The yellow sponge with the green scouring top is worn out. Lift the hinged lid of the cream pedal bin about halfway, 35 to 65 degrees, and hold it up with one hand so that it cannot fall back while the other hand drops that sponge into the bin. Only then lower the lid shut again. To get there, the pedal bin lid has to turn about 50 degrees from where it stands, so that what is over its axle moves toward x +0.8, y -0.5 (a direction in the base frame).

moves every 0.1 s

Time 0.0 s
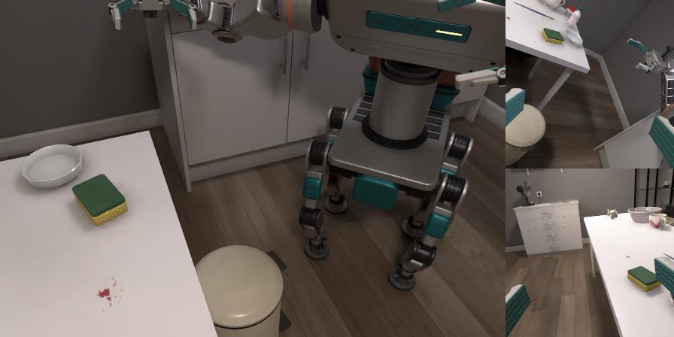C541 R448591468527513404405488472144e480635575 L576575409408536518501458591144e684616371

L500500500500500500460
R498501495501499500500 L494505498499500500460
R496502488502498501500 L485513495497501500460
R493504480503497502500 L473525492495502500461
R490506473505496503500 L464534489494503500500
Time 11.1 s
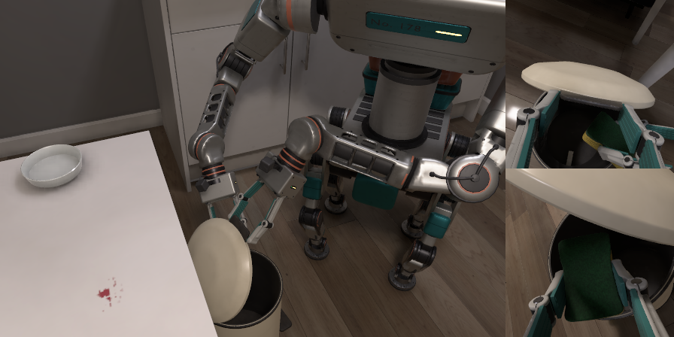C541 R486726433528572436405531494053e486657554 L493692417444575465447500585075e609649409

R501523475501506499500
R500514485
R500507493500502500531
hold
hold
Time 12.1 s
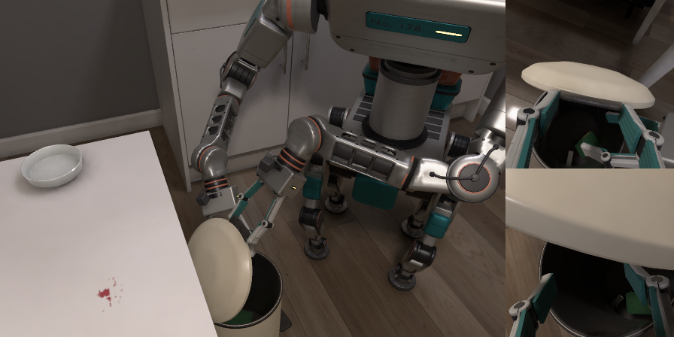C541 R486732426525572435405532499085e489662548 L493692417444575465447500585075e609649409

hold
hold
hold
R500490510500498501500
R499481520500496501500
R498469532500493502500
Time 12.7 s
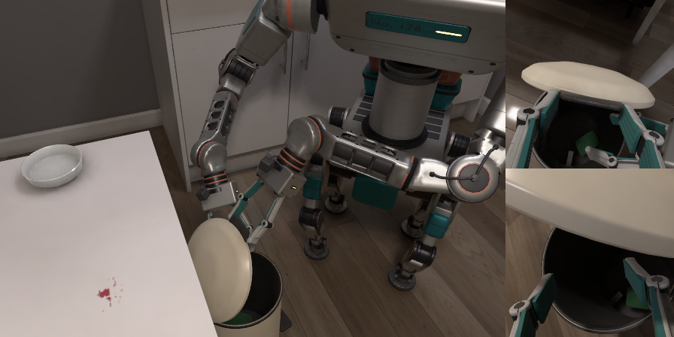C541 R486729430526572436405531497085e488660550 L493692417444575465447500585075e609649409

R498462539499492502500e482467537
R497455542499490502500e481461540 L504501502
R497451543499489503500 L508504504500499500500
R495446540499489503500 L514510508
R493444537500488504500 L520515512501499499500
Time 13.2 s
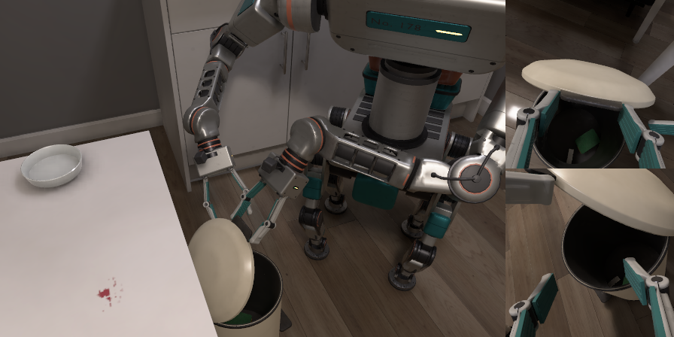C541 R484710446531573439405527484085e480645566 L496693418444575465447500585075e610650409

R491440531500488504500 L526523516
R489437524501487505511 L529530518501499498500
R488435516501488505500e476456512 L532538520501499498500
R487434509501488505519 L531544520501499498500
R487437502501489505500 L529549519502500497500
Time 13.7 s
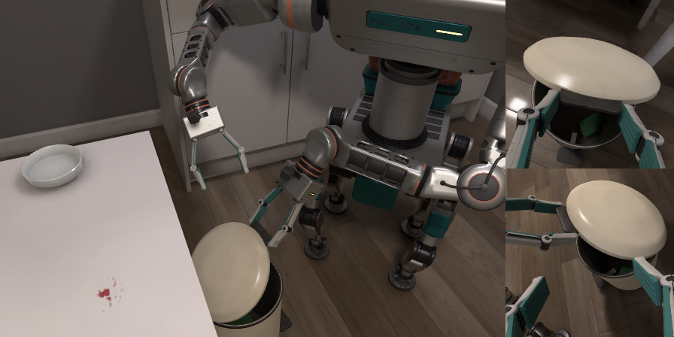C541 R480687455535576444407521470104e470625573 L506705425445576465446500584075e619657412

R488441497500490505506 L526552517
R489450494500492504500 L521553514502500497500
R491459494500494503500 L517553511
R493473495500496502500 L512550508501500498500
L509547505501500498500
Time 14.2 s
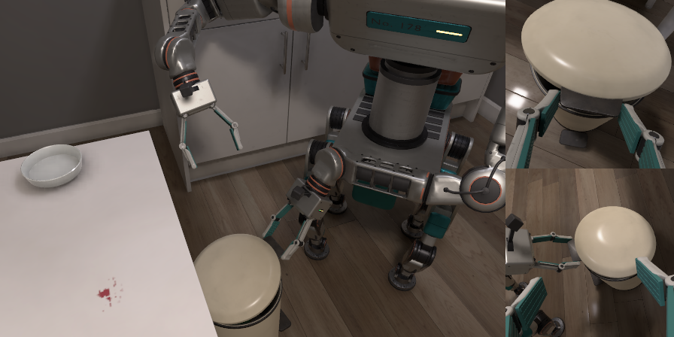C541 R476667453536578449410516460110e463616571 L515727431447578467446499584075e625662416

L506541503501500498500
L503535501501500498500
L501526500
L500520499
L499514498500500499500
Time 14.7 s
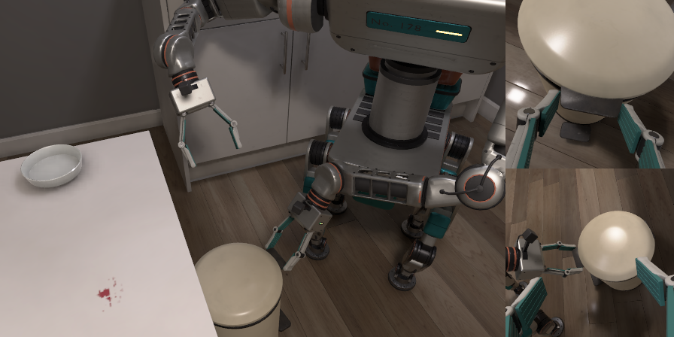C541 R475667453536578449410516460110e462616570 L517740432449580468446499584074e624664419

R500500500 L499510498
L498506498
L498505498
L498504498
L498503498
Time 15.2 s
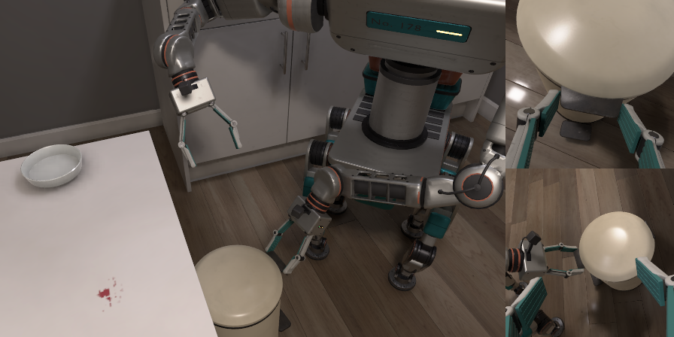C541 R475667453536578449410516460110e462616570 L517743432449580468446499584074e624664420

L498502498
L498503498500500500525
hold
hold
hold
hold
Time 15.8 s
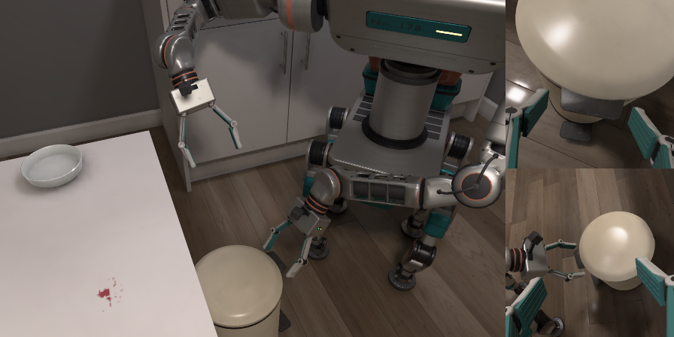C541 R475667453536578449410516460111e462616570 L517743431449580468446499584100e623664420

hold
L501498501500500500506
L505491503
L510482506500500500507
L516472510e516503492
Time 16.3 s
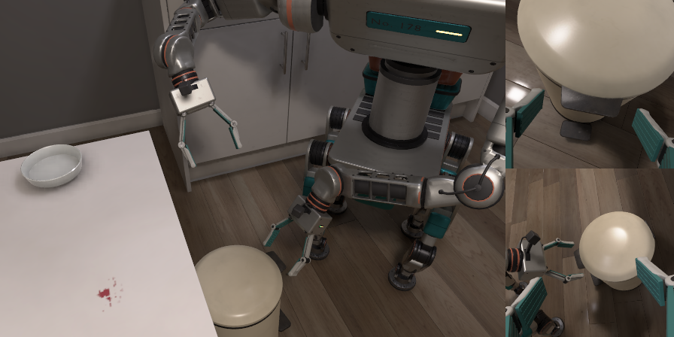C541 R475667453536578449410516460110e462616570 L518741432449580468446499584113e625664420

L519465512500500500507e519504492
L520461513e519504493
L520461512500500499505
L518464510
L514470509
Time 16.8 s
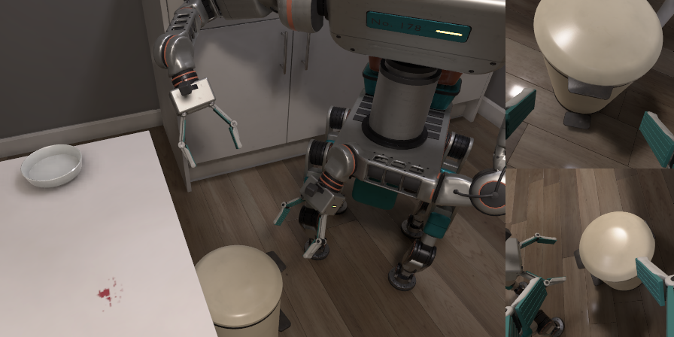C541 R475667453536578449410516460110e462616570 L526726437449580469447499585125e633666417

L509480506
hold
hold
hold
hold
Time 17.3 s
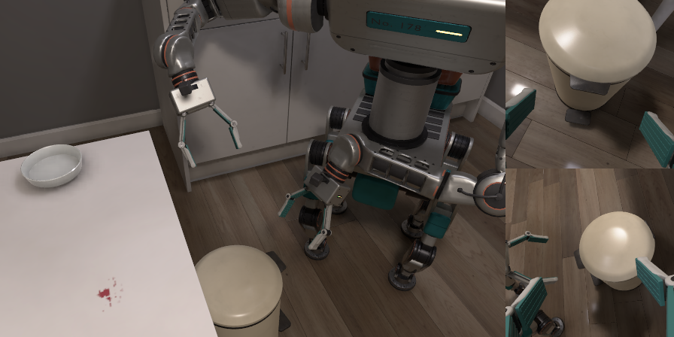C541 R475667453536578449410516460110e462616570 L528721439449580469446499584125e634667417

hold
hold
hold
hold
hold
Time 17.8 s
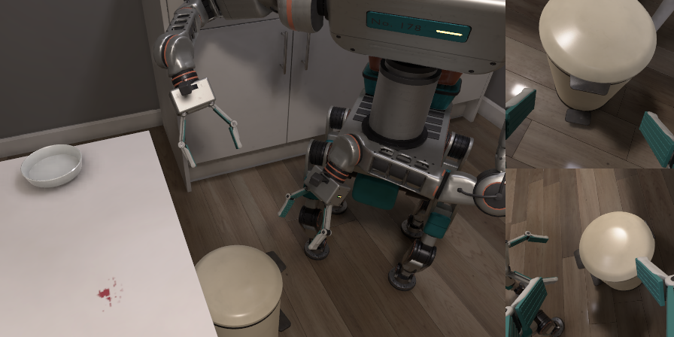C541 R475667453536578449410516460111e462616570 L528721439450580468446500584125e634667417

done
